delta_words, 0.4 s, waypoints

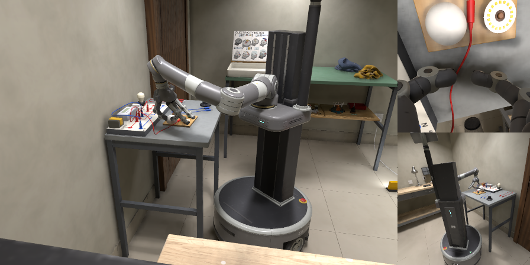R -154 548 1451, 13 99 7, 89 -9 -44, 18, tips 0 -22 158, 30 123 159, 0 20 160, -30 123 159. Base. Camera 1396, 0 39 92, 100 1 0

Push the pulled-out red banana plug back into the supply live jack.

R right 1 down 39t500500500i500502498m500500500r500502498 B500500500
